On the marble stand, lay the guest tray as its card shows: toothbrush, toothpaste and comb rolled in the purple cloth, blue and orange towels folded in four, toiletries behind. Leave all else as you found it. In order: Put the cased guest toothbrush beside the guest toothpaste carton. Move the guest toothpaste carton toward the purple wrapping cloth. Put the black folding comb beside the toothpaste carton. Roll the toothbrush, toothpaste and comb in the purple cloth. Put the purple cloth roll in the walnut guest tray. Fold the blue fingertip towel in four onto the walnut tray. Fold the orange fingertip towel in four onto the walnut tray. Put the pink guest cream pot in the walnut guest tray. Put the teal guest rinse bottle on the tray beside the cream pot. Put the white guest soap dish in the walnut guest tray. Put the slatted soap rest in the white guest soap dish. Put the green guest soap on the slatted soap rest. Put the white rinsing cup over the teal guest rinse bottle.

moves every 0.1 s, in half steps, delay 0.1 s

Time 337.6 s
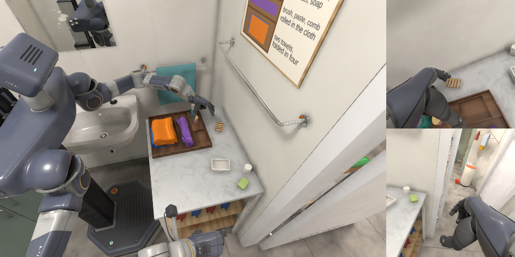C547 R513664288513590542599487497034t515513625i515580625m506543574r490540566l479539560e408642242 L514674428508598483406501466096t516512623i523394624m506394626r490460566l479461559e426643475

L527520425508516501500e549488455
L527520425508516501500
L527520425507516502500
L527520425507516502500
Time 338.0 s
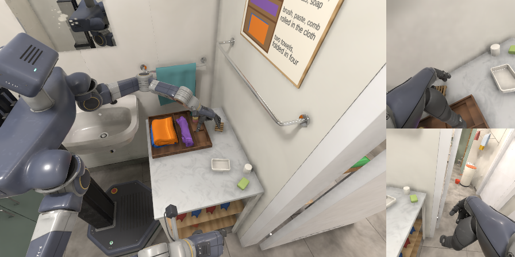C547 R513664288513590542599487497034t515513625i515580625m506543574r490540566l479539560e408642242 L521679411504599488402502478096t516512623i523394624m506394626r490460566l479461559e437641464

L527520425507516499500
L527520425507516499500e536492440
L528520426508518501500
L526518427508516501500
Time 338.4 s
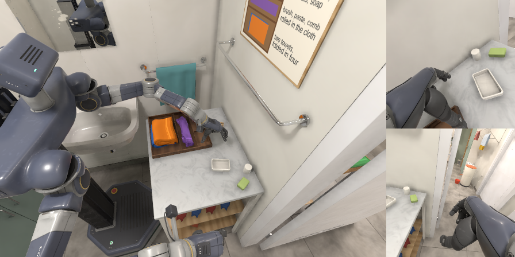C547 R513664288513590542599487497034t515513625i515580625m506543574r490540566l479539560e408642242 L527684394502600494400501490096t516512623i523394624m506394626r490460566l479461559e445640450

L524518431506514501500
L521514440504514499500
L515510455504510499500
L509508467504508499500
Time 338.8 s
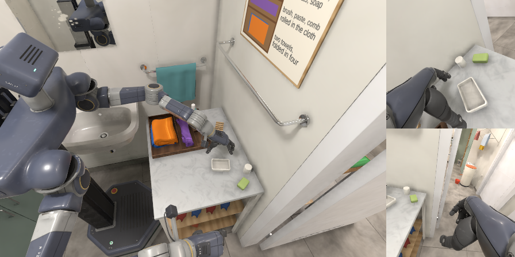C547 R513664288513590542599487497034t515513625i515580625m506543574r490540566l479539560e408642242 L532688380500600499400500502096t516512623i523394624m506394626r490460566l479461559e450641436

L505504483
hold
hold
hold
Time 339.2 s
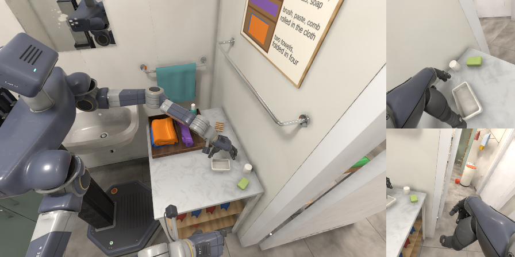C547 R513664288513590542599487497034t515513625i515580625m506543574r490540566l479539560e408642242 L534689377500600500400500504096t516512623i523394624m506394626r490460566l479461559e450641434

hold
L497504500
L499510498
L500518497
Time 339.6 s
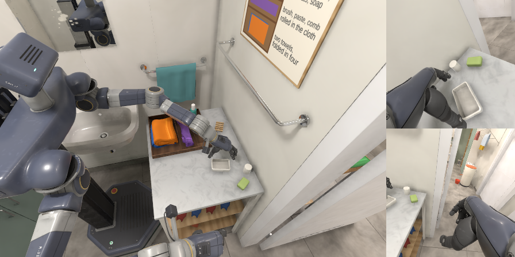C547 R513664288513590542599487497034t515513625i515580625m506543574r490540566l479539560e408642242 L534689376500600500400500504096t516512623i523394624m506394626r490460566l479461559e450641433

L500524497e503506487
L502528499e500508490
L500530500e501514489
L498534501e499512493
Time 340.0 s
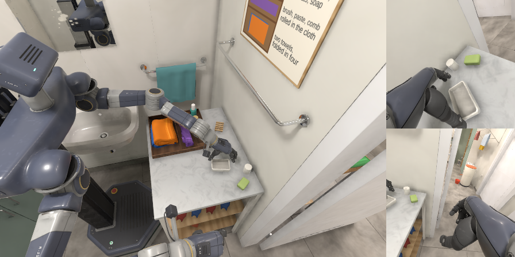C547 R513664288513590542599487497034t515513625i515580625m506543574r490540566l479539560e408642242 L535695376500600500400500504096t516512623i523394624m506394626r490460566l479461559e450644432

L498534501e500516490
L497528500e498516491
L496526501e498514494
L497520503
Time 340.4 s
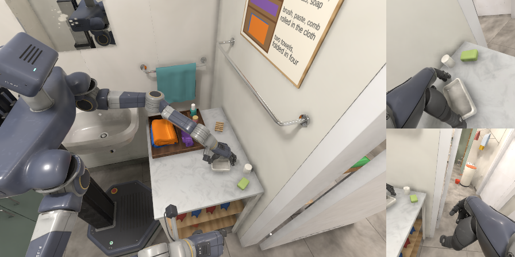C547 R513664288513590542599487497034t515513625i515580625m506543574r490540566l479539560e408642242 L535702375500600500400500504096t516512623i523394624m506394626r490460566l479461559e450647431

L498514501
L498506501
hold
hold
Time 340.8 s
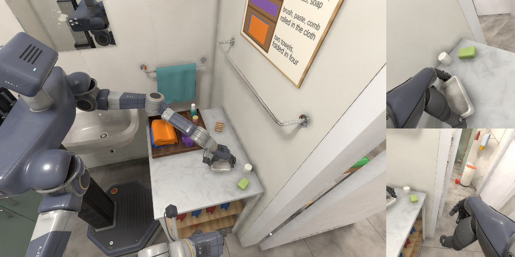C547 R513664288513590542599487497034t515513625i515580625m506543574r490540566l479539560e408642242 L535705375500600500400500504096t516512623i523394624m506394626r490460566l479461559e450648430

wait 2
Lt499490502i500508501m500508500
Li500511501m500512500
Li500506501m500510500
Lt500497501i501500500m500499500
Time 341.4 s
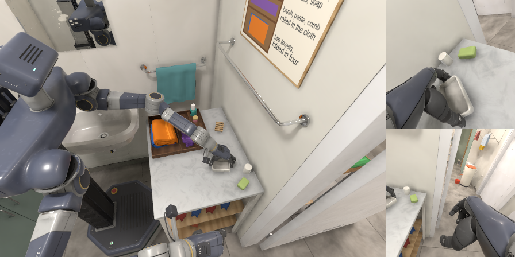C547 R513664288513590542599487497034t515513625i515580625m506543574r490540566l479539560e408642242 L535705375500600500400500504092t515508624i523401625m506401625r490460566l479461559e450648430

Lt501491502i500502501m500501500r500500499l500499499
Lt501485502i500506501m500504500r500500497l500500498
Lt501482503i499508502m500507501l501500497
Lt500485502i499509502m500508500r500500497l501500497
Lt500485502i499510502r500500497
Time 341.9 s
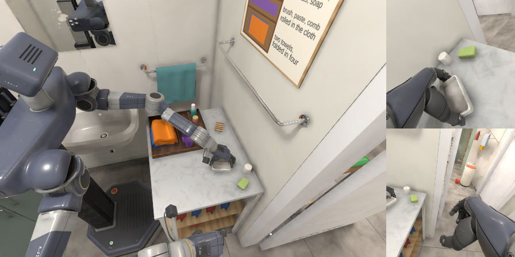C547 R513664288513590542599487497034t515513625i515580625m506543574r490540566l479539560e408642242 L535705375500600500400500504091t515505625i524400625m506400626r490460563l479461557e450648430

Lr500500497l500500498
Lr500500497l500500498
hold
Li500509501r500499497l500499498
hold
L496496501
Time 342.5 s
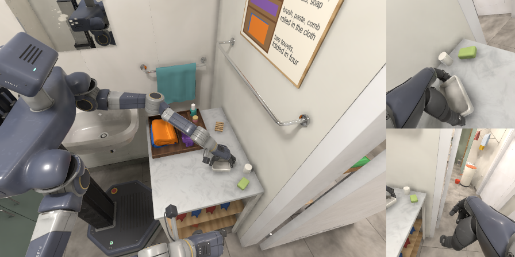C547 R513664288513590542599487497034t515513625i515580625m506543574r490540566l479539560e408642242 L535705375500600500400500504090t515506624i524401625m506401625r491459558l479460553e450648430

L496486501r499499499l500499499
L497472503500502500500
L498458504500506500500
L498452504500508500500r500499499l500499499
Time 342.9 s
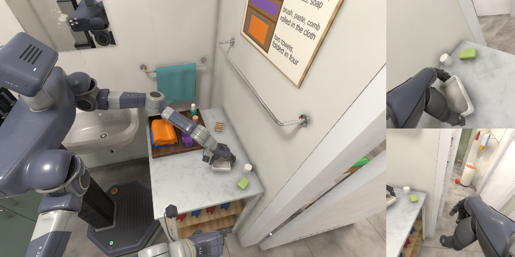C547 R513664288513590542599487497034t515513625i515580625m506543574r490540566l479539560e408642242 L535700376500600500400500506090t515506624i524401625m506401625r490458557l478459552e450646432

L495458507500512500500
L494468512500514500500
L492476519497518500500
L488480523498522501500e490494536
